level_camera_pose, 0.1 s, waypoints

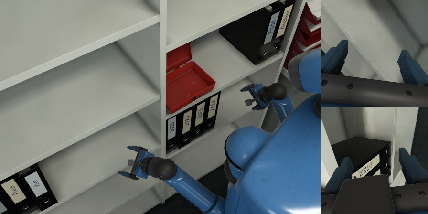R 399 1365 1090, -28 82 51, 55 57 -62, 88. L -141 1331 749, -68 56 47, 31 -36 88, 94. Camera 2214, -1 79 61, 100 1 0
R600841522472582551555557438088 L465833437432556547531464588094

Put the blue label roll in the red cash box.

R600842522472582550555557438088 L465833437433557547531464588094
